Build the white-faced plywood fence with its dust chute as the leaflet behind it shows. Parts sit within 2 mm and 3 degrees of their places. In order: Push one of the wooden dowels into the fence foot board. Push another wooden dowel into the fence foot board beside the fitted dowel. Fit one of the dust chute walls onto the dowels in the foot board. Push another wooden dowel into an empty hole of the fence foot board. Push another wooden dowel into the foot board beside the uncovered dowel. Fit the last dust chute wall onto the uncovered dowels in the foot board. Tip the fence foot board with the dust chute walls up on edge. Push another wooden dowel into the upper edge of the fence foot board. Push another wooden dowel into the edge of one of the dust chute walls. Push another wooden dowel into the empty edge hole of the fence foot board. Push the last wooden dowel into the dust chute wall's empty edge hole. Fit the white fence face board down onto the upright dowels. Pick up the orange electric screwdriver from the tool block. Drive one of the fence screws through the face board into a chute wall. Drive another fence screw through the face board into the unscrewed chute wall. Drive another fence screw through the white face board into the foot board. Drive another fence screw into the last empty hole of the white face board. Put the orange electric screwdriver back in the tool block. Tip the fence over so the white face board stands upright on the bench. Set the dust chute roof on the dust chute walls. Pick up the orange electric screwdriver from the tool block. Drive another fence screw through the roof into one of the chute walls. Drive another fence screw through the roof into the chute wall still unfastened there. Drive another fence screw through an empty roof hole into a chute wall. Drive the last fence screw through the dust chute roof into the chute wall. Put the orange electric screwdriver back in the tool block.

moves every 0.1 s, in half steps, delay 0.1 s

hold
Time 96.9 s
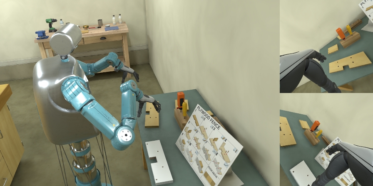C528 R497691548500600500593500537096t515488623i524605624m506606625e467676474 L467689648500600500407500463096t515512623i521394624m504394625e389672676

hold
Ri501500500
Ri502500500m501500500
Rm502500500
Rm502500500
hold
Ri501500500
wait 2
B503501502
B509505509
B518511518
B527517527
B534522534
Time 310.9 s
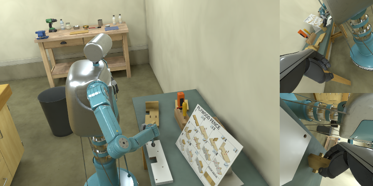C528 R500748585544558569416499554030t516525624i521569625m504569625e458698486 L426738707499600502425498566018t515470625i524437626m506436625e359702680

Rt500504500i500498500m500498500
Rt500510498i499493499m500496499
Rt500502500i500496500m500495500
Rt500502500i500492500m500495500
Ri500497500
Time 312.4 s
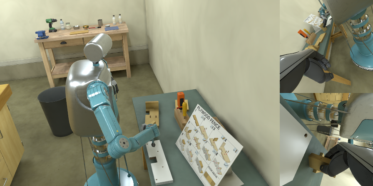C528 R500748585544558569416499554013t516533623i520561625m504561625e459699487 L426738707499600502425498566018t515470625i524437626m506436625e359702680

R500486500
R500472502498500500500
R501460508495504507500e517478493
R501458518492508515500e526480500
R503466534488514526500e539490516
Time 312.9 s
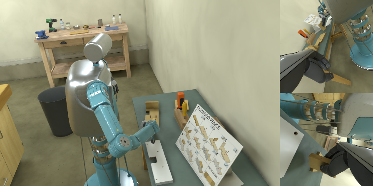C528 R500742586543561567417498556013t516533623i520561625m504561625e460696486 L426738707499600502425498566018t515470625i524437626m506436625e359702680

R505476546483520535500
R506482552480524540500
R506486552478524542500
R506488552479524544500
R506490552481524544500
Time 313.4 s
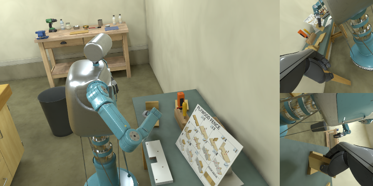C528 R501738597530583547432483572013t516533623i520561625m504561625e473696494 L426738707499600502425498566018t515470625i524437626m506436625e359702680

R506492552480524542500
R506494552480524542500
R508494549478524542500
R508494549478524542500
R508496549480524540500t501518494i500485495
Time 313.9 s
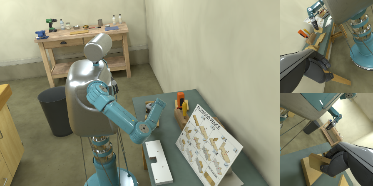C528 R502737610503596526458477588013t516533623i520561625m504561625e485697510 L426738707499600502425498566018t515470625i524437626m506436625e359702680

R506498550480522540500
R506500550480522542500
R508500551480524542500
R510502549478524540500
R510504547478524540500
